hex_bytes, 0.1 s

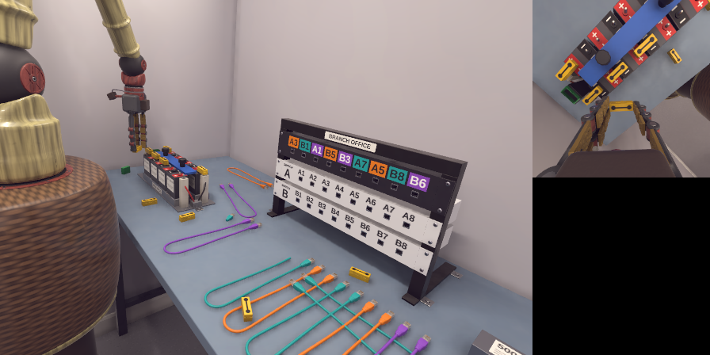R -455 289 1083, -1 100 0, -1 0 -100, 46. Base. Camera 440, 3 33 94, 100 -9 0

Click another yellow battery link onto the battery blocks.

8947D07BA809813722BF2800800800
